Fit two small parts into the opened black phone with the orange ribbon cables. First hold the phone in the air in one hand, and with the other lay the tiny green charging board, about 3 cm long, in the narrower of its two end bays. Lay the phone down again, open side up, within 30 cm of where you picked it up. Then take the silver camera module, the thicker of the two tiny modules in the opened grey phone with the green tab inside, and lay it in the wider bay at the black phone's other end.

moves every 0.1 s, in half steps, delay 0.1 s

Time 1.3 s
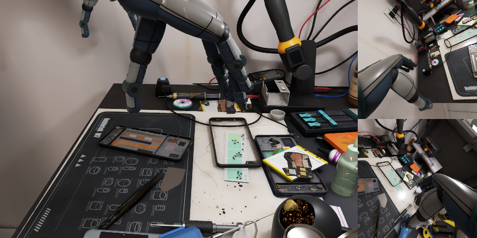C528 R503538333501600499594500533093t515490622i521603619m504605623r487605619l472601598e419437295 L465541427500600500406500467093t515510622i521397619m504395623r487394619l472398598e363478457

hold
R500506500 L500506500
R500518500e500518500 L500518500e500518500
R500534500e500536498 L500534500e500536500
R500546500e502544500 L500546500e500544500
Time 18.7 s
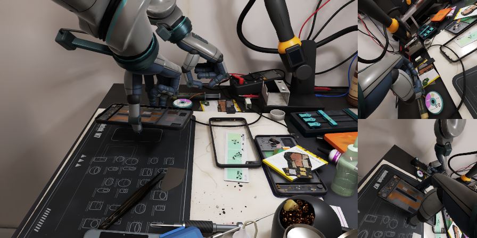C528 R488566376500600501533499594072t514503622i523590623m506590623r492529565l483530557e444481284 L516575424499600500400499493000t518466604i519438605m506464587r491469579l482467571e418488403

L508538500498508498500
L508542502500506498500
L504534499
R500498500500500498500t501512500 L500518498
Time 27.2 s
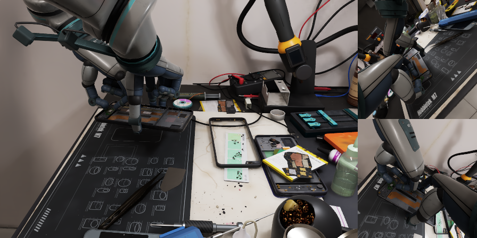C528 R488566376497600503533498594072t515502622i524590623m506590623r492529565l483530557e446483282 L470568383500600499404500530000t518466604i519439605m507466580r492471570l482469564e388458405

L500472500m500499503r500499503l501499502
L500472500m500499503r500499503l500499502
L498482500m500499503r500499503l500499502
L500494500500498500500m500499503r500499503
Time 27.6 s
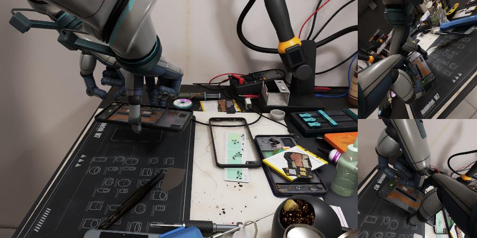C528 R488566376497600503533498594072t515502622i524590623m506590623r492529565l483530557e446483282 L470562383500600499404501530000t518466604i519438605m507465583r492470575l481468567e384456403

Lm499499503r500499503
Rt499512500 Ll501500503
R500502500 L500498502
R500510500 L502492513m500499501
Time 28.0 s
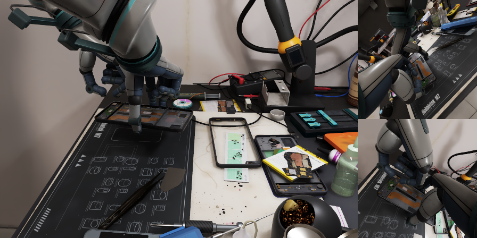C528 R488566376497600503533498594072t515503622i524590623m506590623r492529565l483530557e446483282 L470562383500600499404500529000t518466604i519438605m506464586r492469578l482467570e384456402

R500522500498500498500 L507486528
R500532502 L510486545e493500515
R500538502496500497500 L511488557e495504524
R500536500 L513492570e498508534
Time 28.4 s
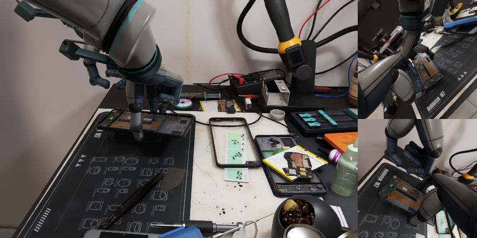C528 R488572376498600502533498594072t514503622i524590623m506590623r492529565l483530557e447485285 L472559390500600499404500529000t518466604i519438605m506464587r492469579l482467571e383456406

R500530500498500498500t502512500i499495501 L518496577e503514539
R500522502500500498500 L531498571502502498500e514518535
R500516500 L545500562503502496500e525524529
L562502540503502494500e537528517
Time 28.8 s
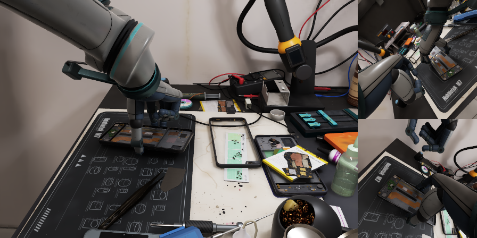C528 R488578376500600501533499594072t515502622i523590623m506590623r492529565l483530557e448486287 L477558406501600500405501530000t518466604i519438605m506464587r492469579l482467571e386460414

R500502500t500509500i500496501m500496500 L574502520503504493500e548530505
Rt500503500i500499500m500499500r500500499 L577502501503504493500
Rt500499500i500501500m500501500r500500501 L580504489503502493500
Rt500497500i500503499m500503500r499500500 L579504483503502493500
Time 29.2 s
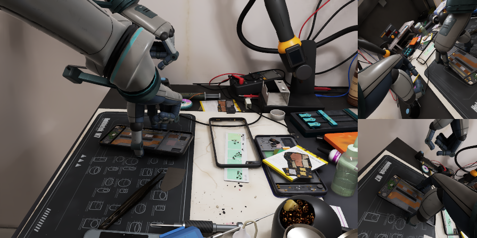C528 R488578376500600501533499594074t515502622i523591623m506590623r492529565l483530557e448486287 L493559410505600502405504532000t518466604i519438605m506464587r492469579l482467571e397467413

R500496498t500499500i500501500m500501500r500500499 L579502479503504493500
R498478498t500498500i500502500m500502500r500500499 L579502479503504493500
R497458493t500494500i500506499m500508500r500500503l500501504 L579504481503502493500
R490440476i500507499r499501506l500500505 L577504480503502493500
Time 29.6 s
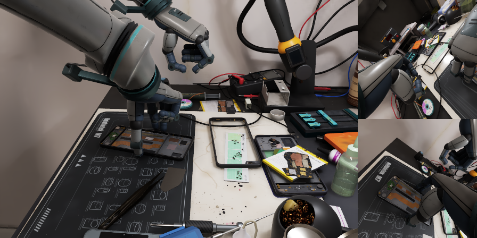C528 R488575375500600501533499594079t515499622i523593622m506593623r492528565l483530557e446484285 L511560406510599505407508535000t518466604i519438605m506464587r492469579l482467571e409477408

R484434454t500497500l500501509 L577504478502504492500
R476444432l500500505 L575504472502504492500
R470460415r500501503 L573506467503502493500
R467470406r500501503l500501502 L568510456503502493500
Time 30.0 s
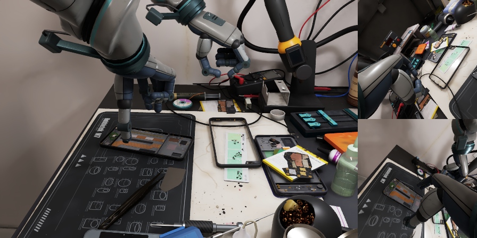C528 R484562364500600502533498594090t515495622i523599621m506600623r491530572l482531564e438477270 L528561400515599506408511538000t518466604i519438605m506464587r492469579l482467571e420491402

R467476404r500501503l500501502e453500403 L557512446503502493500
R467480404r500501503l500501502e447510402 L543514437503502493500
R467480406r500501503l500501502e442516407 L528516428503504493500
R468482414l500501505e442520418 L519520430503504493500
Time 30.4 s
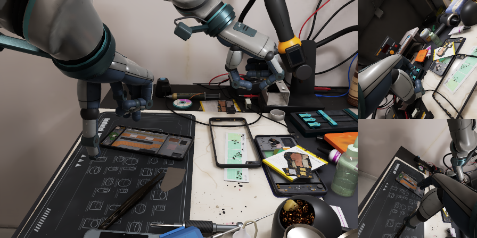C528 R477557343500600502533498594090t515495622i523599621m506600623r492531576l482532566e426478248 L540564388519598508410515540000t518466604i519438605m506464587r492469579l482467571e425504393

R474486432e452522434 L512520439
R485492460e470516464 L509524455501500496500
Re490506490 L508524471
L505518487
